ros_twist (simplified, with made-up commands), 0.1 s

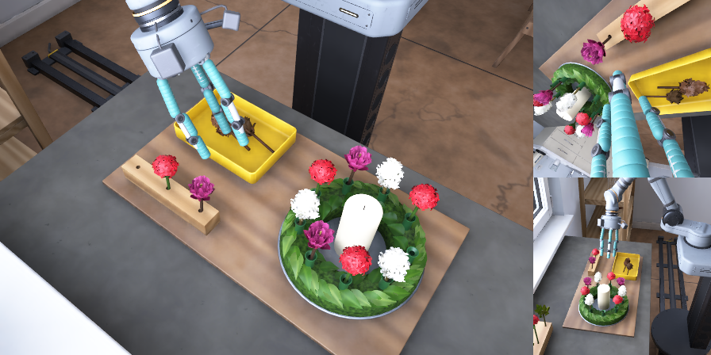R 520 88 139, 1 46 -89, 18 -87 -45, 60. Camera 868 420 681, -48 -34 -81, -59 81 1

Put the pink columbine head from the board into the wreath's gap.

twist: {linear: {x: 0.182, y: 0.053, z: 0.066}, angular: {x: -0.61, y: 0.02, z: -0.02}}
gripper: {position: 0.060}
